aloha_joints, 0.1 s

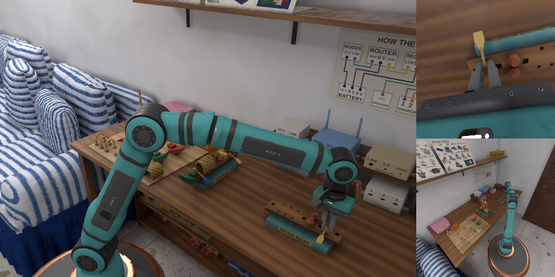R joints 55 22 81 0 76 -59, 519 -668 869, 0 -1 -100, -6 100 -1, 11. Base. Camera -299 -938 1609, 63 61 -48, 69 -73 -1
[0.968, 0.376, 1.422, -0.007, 1.332, -1.026, 0.10, 0.000, 0.000, 0.000]

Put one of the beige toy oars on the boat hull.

[0.967, 0.378, 1.431, -0.007, 1.322, -1.026, 0.00, 0.000, 0.000, 0.000]
